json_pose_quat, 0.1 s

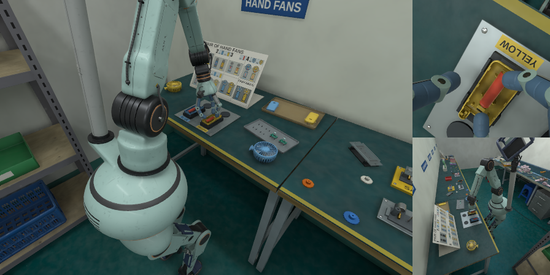R 325 54 69, -4 -32 -95, -1 95 -32, 50, tips 0 -32 147, 28 16 147, -29 17 146. Base. Camera -263 -483 572, 56 54 -63, 70 -72 0
{"arm": {"position": [0.325, 0.054, 0.069], "rotation": [0.020, 0.003, -0.986, 0.164], "gripper": 0.050, "thumb": [0.000, -0.032, 0.147], "index": [0.028, 0.016, 0.147], "middle": [-0.029, 0.017, 0.146]}, "base": [0.000, 0.000, 0.000]}

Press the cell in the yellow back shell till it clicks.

{"arm": {"position": [0.325, 0.055, 0.068], "rotation": [0.017, 0.004, -0.992, 0.126], "gripper": 0.041, "thumb": [0.000, -0.027, 0.147], "index": [0.023, 0.013, 0.147], "middle": [-0.025, 0.015, 0.146]}}
